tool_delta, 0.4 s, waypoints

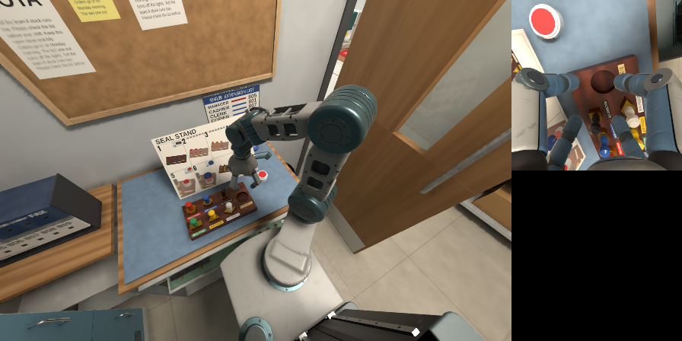R -50 597 411, -2 100 0, -56 -1 -83, 68, tips 0 -43 157, 43 0 158, 0 43 158, -43 0 158. Base. Head -26 52. Camera 749, 0 79 61, 100 0 0

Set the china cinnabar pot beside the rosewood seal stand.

R503386523501502534501t500500500i500500500m500500500r499500500 B500500500
